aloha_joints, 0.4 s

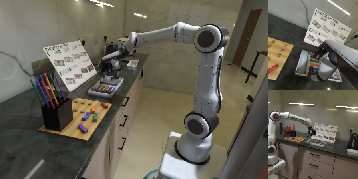R joints 24 3 101 16 52 -48, 630 -131 957, 4 16 -99, 100 -4 3, 26, tips 22 30 159, 24 93 157, 9 62 105, -14 57 93, -30 56 84. Torso joints 331. Base. Camera 162 647 1309, 31 -85 -42, -92 -37 9
[0.417, 0.054, 1.771, 0.285, 0.908, -0.836, 0.19, 0.022, 0.030, 0.159, 0.024, 0.093, 0.157, 0.009, 0.062, 0.105, -0.014, 0.057, 0.093, -0.030, 0.056, 0.084, 0.331, 0.000, 0.000, 0.000]

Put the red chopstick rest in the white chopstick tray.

[0.444, 0.146, 1.709, 0.434, 1.278, -1.468, 0.09, 0.025, 0.042, 0.155, 0.025, 0.089, 0.157, 0.009, 0.062, 0.105, -0.014, 0.058, 0.093, -0.030, 0.056, 0.084, 0.331, 0.000, 0.000, 0.000]
